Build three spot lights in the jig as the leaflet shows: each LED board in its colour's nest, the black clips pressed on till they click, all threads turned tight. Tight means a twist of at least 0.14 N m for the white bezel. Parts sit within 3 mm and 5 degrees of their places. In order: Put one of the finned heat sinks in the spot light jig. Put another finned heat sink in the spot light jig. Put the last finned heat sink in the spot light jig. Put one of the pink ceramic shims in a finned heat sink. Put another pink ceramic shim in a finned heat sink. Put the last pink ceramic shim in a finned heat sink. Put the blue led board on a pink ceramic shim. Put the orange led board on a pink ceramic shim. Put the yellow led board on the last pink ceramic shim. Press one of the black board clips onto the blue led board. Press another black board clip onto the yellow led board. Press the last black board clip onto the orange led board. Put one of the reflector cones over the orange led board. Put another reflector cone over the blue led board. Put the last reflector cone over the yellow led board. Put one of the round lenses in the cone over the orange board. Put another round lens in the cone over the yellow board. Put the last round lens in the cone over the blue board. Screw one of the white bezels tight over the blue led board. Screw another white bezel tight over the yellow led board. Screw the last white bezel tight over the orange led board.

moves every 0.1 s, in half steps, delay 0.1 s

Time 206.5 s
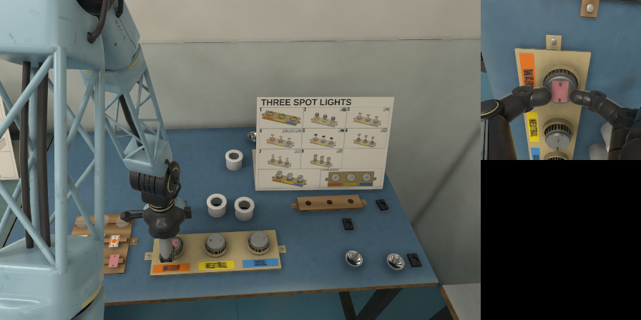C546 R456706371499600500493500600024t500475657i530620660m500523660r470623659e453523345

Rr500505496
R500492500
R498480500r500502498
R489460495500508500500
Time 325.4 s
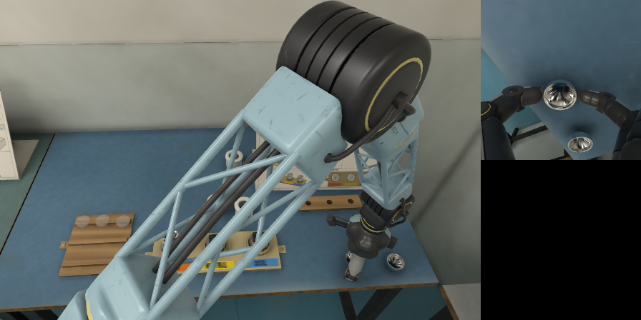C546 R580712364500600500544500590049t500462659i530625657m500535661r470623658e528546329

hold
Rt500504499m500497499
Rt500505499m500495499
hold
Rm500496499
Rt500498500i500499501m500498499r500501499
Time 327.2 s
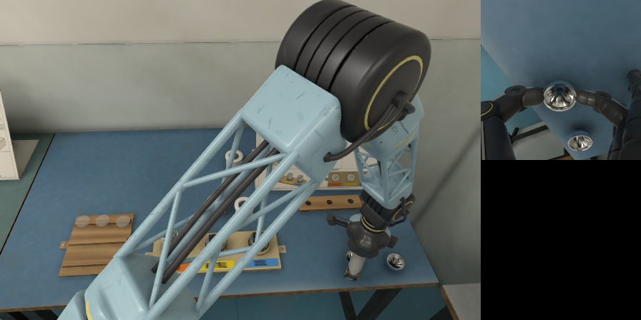C546 R580711364500600500544500590040t500466658i530602673m500529660r470601674e528545329

R485472502i500494503
R461466507
R424464514
R392470520r500498501
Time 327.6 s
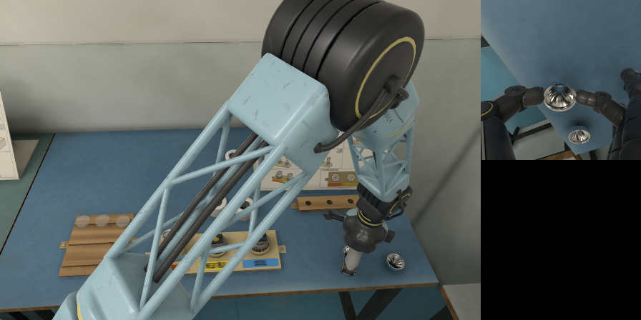C546 R575705365500600500544500590040t500466658i530596676m500529660r470600675e524540328

R372474526
R366476526
R364476526
R364478526
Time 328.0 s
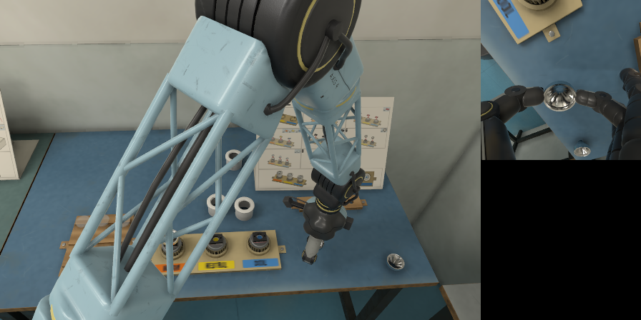C546 R549700370501600500544499590040t500466658i530595676m500529660r470598675e508531331

R374480524
R389484522
R413488517
R435494513
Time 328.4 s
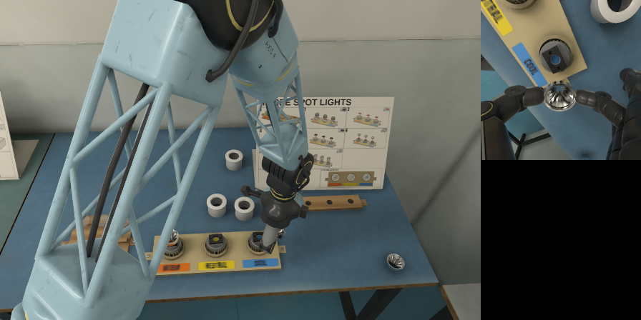C546 R524696374501600500544499590040t500466658i530595676m500529660r470598675e492524334

R459502508
R478510505
R491510502
R498508500
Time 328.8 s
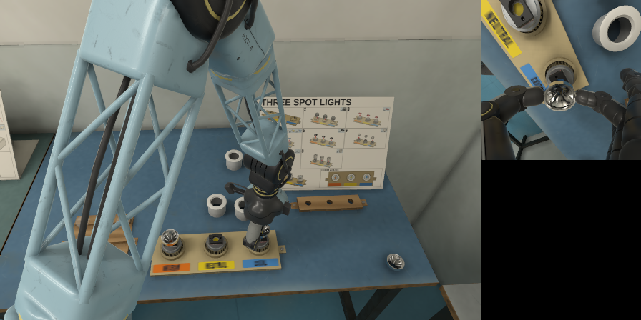C546 R517697376500600500544500590040t500466658i530595676m500529660r470598675e486523336

hold
hold
hold
R498500501502500499500
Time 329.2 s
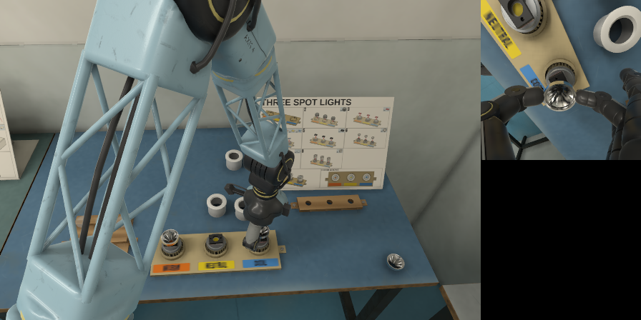C546 R517697376500600500544500590040t500466658i530595676m500529660r470598675e487523336

R498504501505500497500
R498506501505500497500
R500508500
R500506500
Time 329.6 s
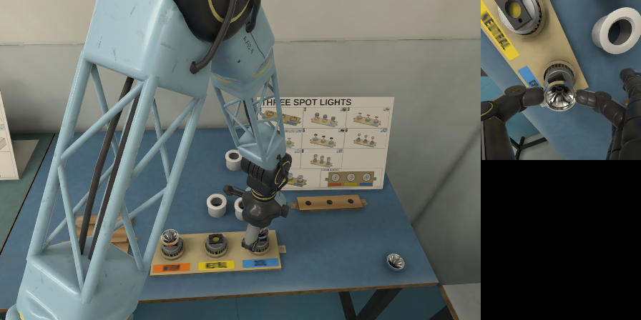C546 R516698376502600503544497590040t500466658i530595676m500529660r470598675e487523336

R500506500
R500506500
R500510500
R500510500
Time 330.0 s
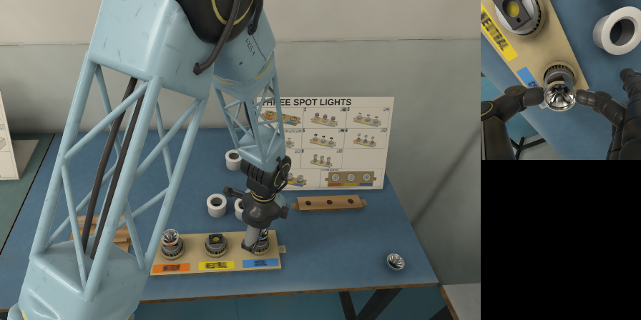C546 R516700376502600503544497590040t500466658i530595676m500529660r470598675e487524337

R500510500
R500506500
R500498500
hold
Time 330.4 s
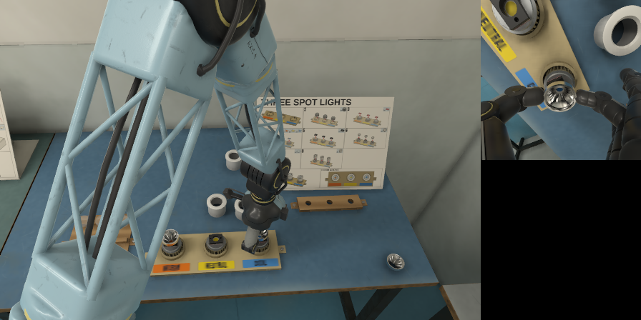C546 R516701376502600503544497590040t500466657i530595676m500529660r470598675e488525338

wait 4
Rt500504499m500494498r500499500
R500500500500502500500t500501500m500498500r500499500
Rt500499500m500501500r500501500
Rr500501500
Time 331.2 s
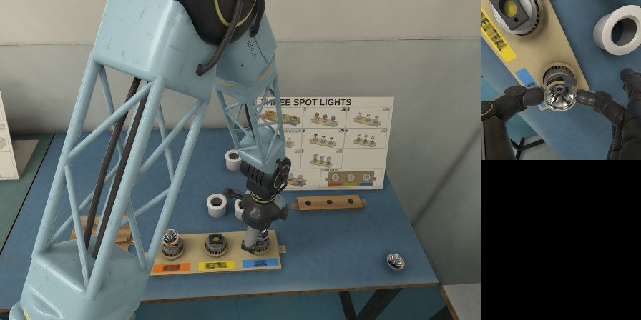C546 R516701376502600503544497590041t500465658i530595676m500530660r470597676e488525338

Rt500499500m500501500
Rt500499500
Rt500496502m500503500
Rt500496501m500504500
Rt500496502
Rt500499500i500514492m500502501r500513492
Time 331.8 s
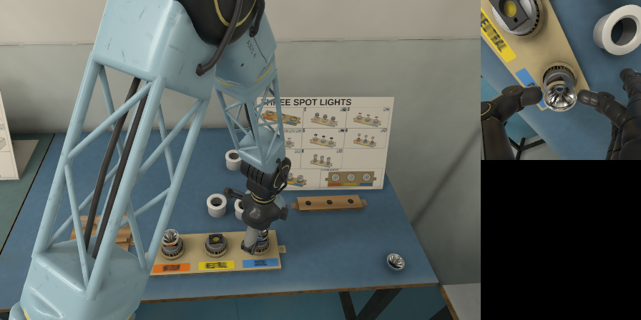C546 R516701376502600503544497590049t500462659i530595676m500534660r470598675e488525338

Rt500501500i500519489r500515491
Ri500520488r500516490
Ri500517488r500514490
R500492500t500501500i500512491r500510492
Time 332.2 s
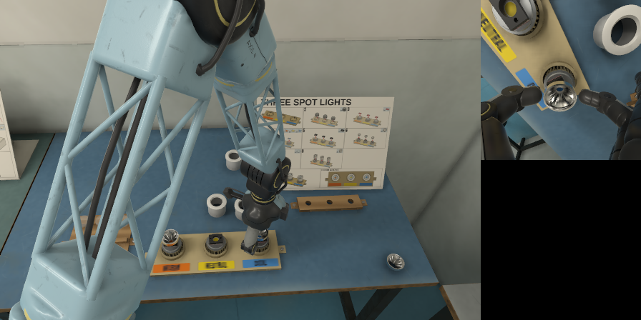C546 R516701376502600503544497590050t500462659i530614665m500536661r470614666e488525338

R500486498500498498500r500507494
R499478498i500504496r500505496
R502476499500500500500
R530480495500502502500r500504496
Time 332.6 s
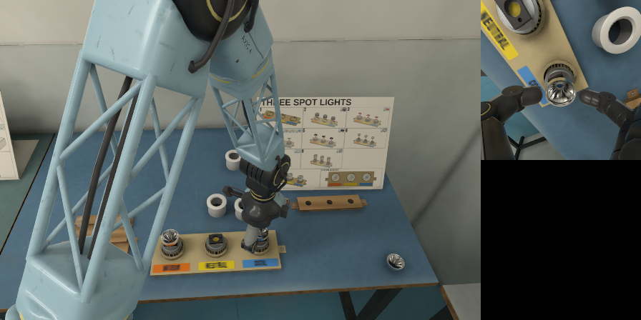C546 R516698376503600503544496590050t500462659i530623658m500535661r470622660e486523336

R565488489500504502500
R601498484500508502500
R625508480500510500500
R636514476500512500500
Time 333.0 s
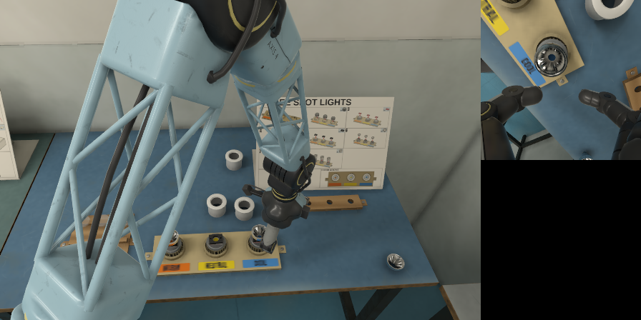C546 R531696374501600503547497588050t500462659i530624657m500535661r470624657e492523332

R638514477498512501500
R638512477498512501500
R638514477500512500500
R638514477500512498500
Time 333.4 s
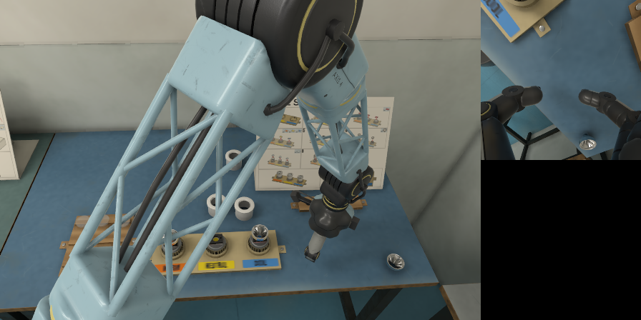C546 R559699369500600501554499584050t500462659i530624657m500535661r470625657e508530330

R636512476500510500500
R635512478500510500500
R634514476500510500500
R621514479499510498500
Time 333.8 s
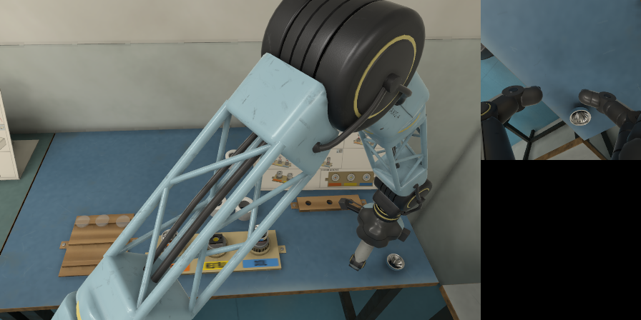C546 R588702364499600501560500580050t500462659i530624657m500535661r470625657e524540328

R601514484499510498500
R573514489
R549516492500504498500
R526514496
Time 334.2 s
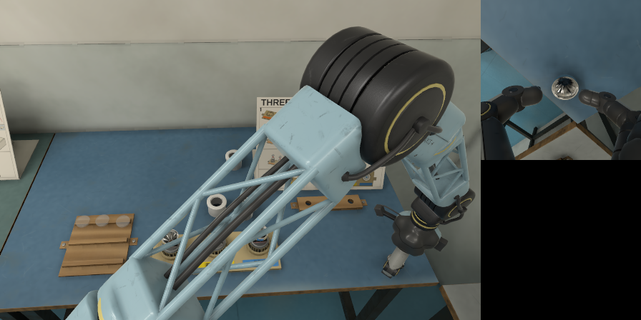C546 R607705361499600500565501576050t500462659i530624657m500535661r470625657e534551326

R506512500
hold
hold
hold
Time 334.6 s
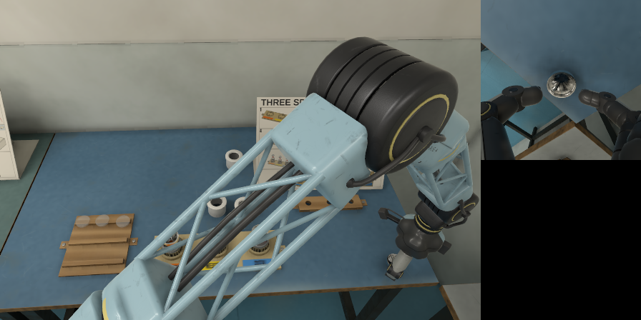C546 R609707361500600500565500576050t500462659i530624657m500535661r470625657e537554326

R500500500
hold
R497498503
R494496509
R494504507
R497514503
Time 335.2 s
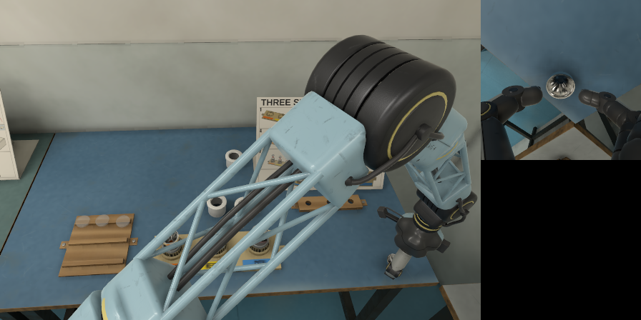C546 R608706362500600500565500576050t500462659i530624657m500535661r470625657e536553327

R498524500
R500526500
R498524500
R500516500
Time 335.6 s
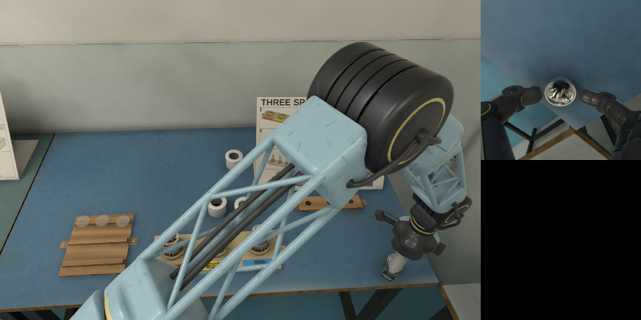C546 R608711362500600500565500576050t500462659i530624657m500535661r470625657e537556328

R500506500
hold
R500500500
hold
Rt500502499m500498499
Rt500505499m500495499
hold
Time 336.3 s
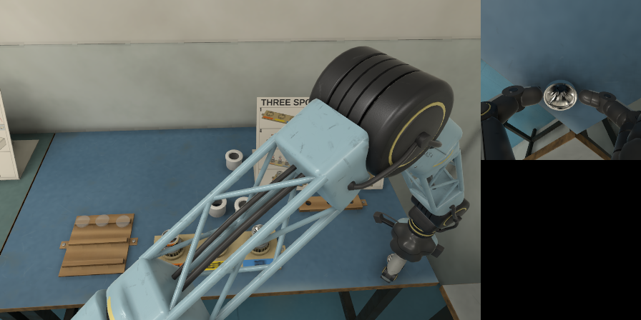C546 R608713362500600500565500576049t500462659i530624657m500535661r470625657e538557328

hold
Rt500498501m500499500
Rt500499500i500499501m500496498r500499501
Rt500501499i500496503m500493497r500494505
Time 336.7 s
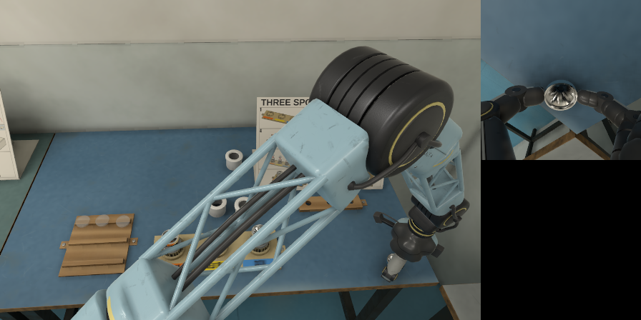C546 R608713362500600500565500576043t500466658i530624657m500532660r470625657e538557328

Rt500504499i500493506m500492497r500493506
Ri500492506m500494498r500492506
Rt500505498i500492506r500492506
Rt500506498i500492506m500492499r500492506
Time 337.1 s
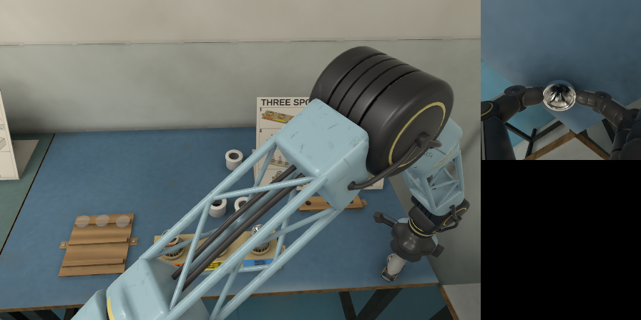C546 R608713362500600500565500576040t500465658i530618662m500529659r470618662e538557328

Ri500492505r500492505
Rt500506498i500492505r500492505
R500498500i500492505r500492505
R500492500i500493504m500492497r500492505
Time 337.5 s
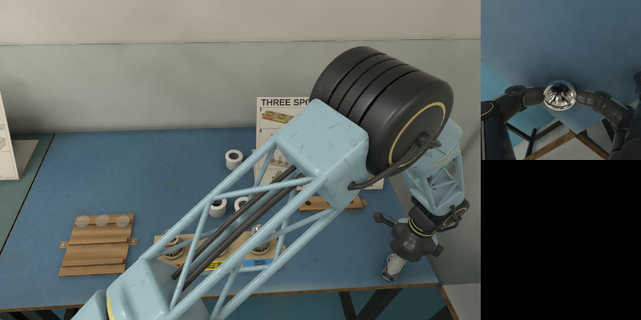C546 R608713362500600500565500576040t500466658i530609668m500529660r470608669e538557328

R500486500i500494504r500492505
R498480500i500493504r500491504
R498472500
R498450500i500493503r500496502
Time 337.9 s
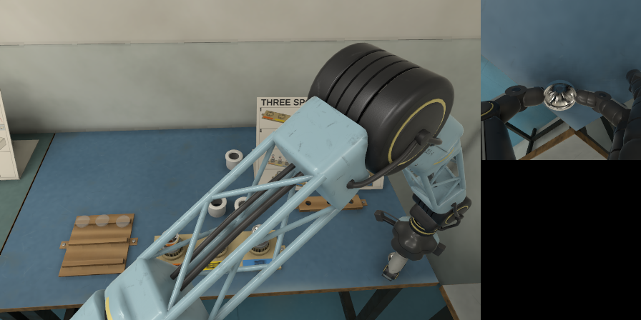C546 R608710362500600500565500576039t500466658i530601673m500529660r470599674e537556328

R494428500
R464412503
R426416508
R390442512
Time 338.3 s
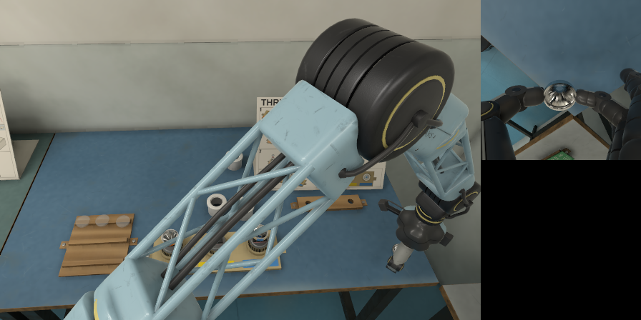C546 R606697362501600500565499576039t500466658i530595676m500529660r470595676e531546325

R369474513
R363496513
R360498515
R361498513
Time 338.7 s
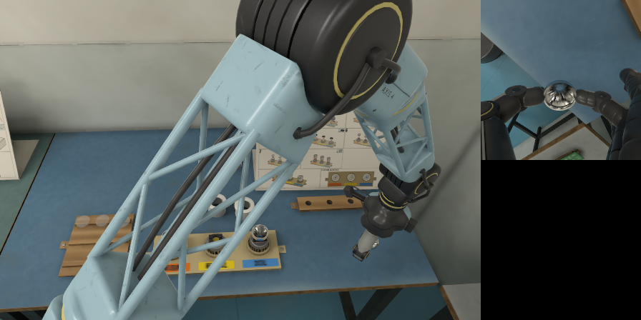C546 R581690365501600500565499576039t500466658i530594676m500529660r470595676e515532326

R361500513
R363502513
R362500515
R360500515
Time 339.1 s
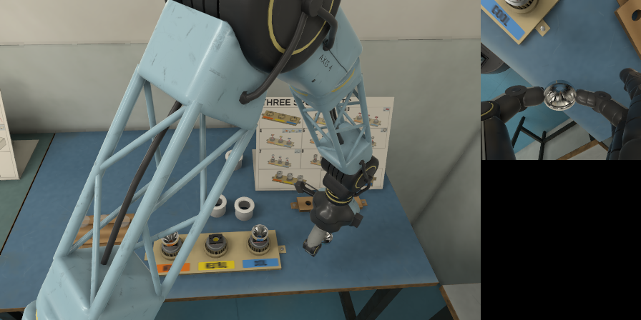C546 R552689367501600500565499576039t500466658i530594676m500529660r470595676e500524328

R360500515
R360500515
R360500515
R360500515
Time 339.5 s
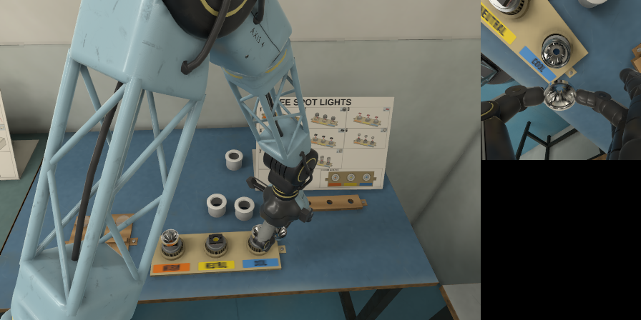C546 R524689370501600500565499576039t500466658i530594676m500529660r470595676e485518330

R365502514
R380508511
R401516510
R435526506
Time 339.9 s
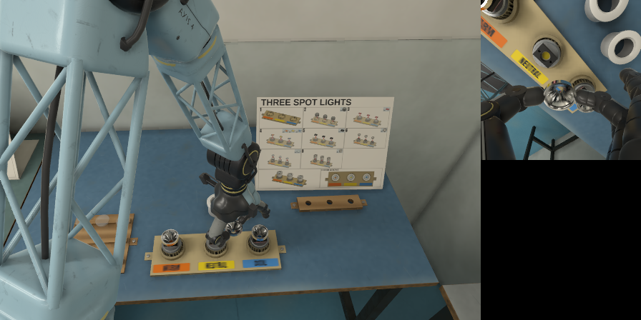C546 R496690373501600500565499576039t500466658i530594676m500529660r470595676e469516332

R464532503
R487528501501500502500
R498520501
R500512500
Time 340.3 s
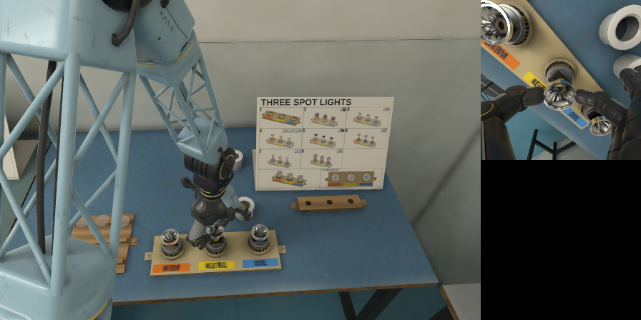C546 R487696374501600500565500576039t500466658i530594676m500529660r470595676e466518337

R500506500
hold
hold
hold
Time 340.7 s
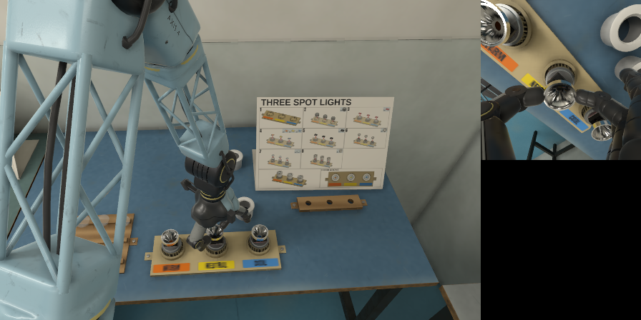C546 R487697374500600500565500576039t500466658i530594676m500529660r470595676e468519338

hold
R500502500500500498500
R500504500505500497500
R500506498505500495500
R500506498
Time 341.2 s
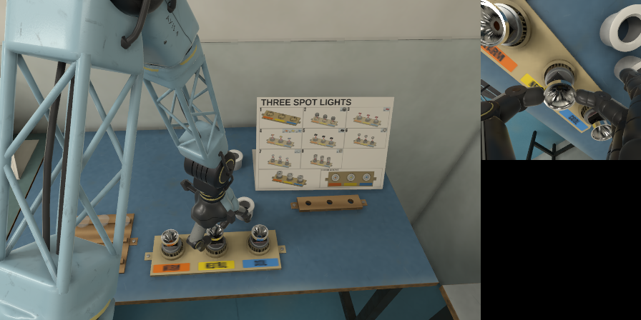C546 R487698374501600501565498576039t500466658i530594676m500529660r470595676e467520338

R498506500
R500506502
R502508500
R502510500
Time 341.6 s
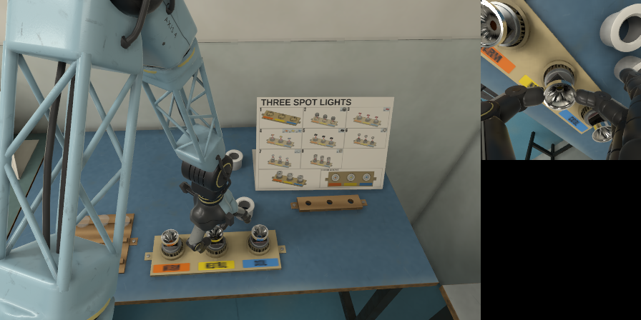C546 R487699374503600503565496576039t500466658i530594676m500529660r470595676e467520339

R500510500
R500510498
hold
R500498500
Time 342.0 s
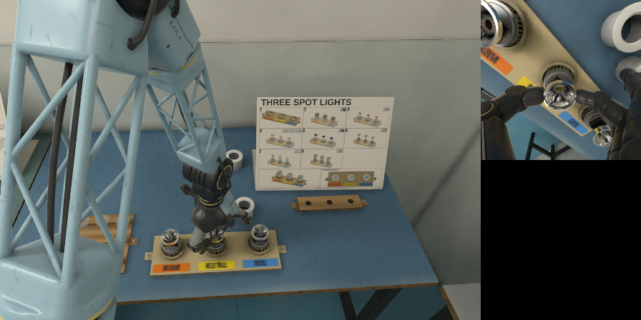C546 R487701374503600503565496576039t500466658i530594676m500529660r470595676e468521341

hold
hold
hold
hold
hold
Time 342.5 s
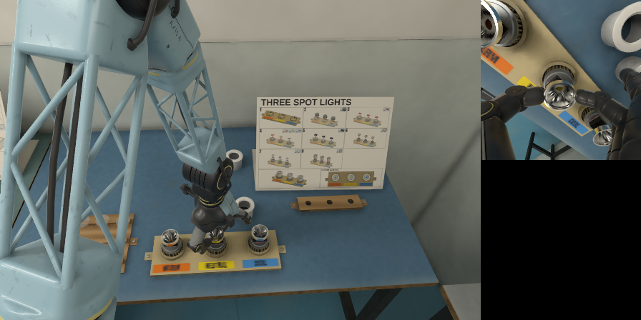C546 R487701374503600503565496576039t500466658i530594676m500529660r470595676e468521341

Rt500503499m500493497
Rt500501500m500498500
Rt500499500m500501500
hold
Rt500499500m500501500
Rt500499500
Rt500496501i500504498m500504500r500504498
Rt500495502m500506501
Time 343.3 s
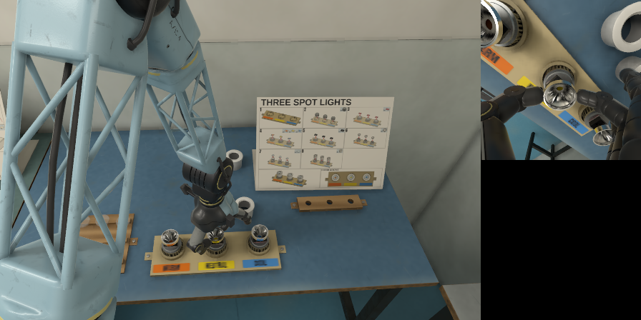C546 R487701374503600503565496576043t500465658i530594676m500531661r470595676e468521341

Rt500496502i500505498m500505501r500505498
Rt500499501i500513493m500502501r500515492
Rt500501500i500515491r500516490
Ri500516490m500499500r500518487
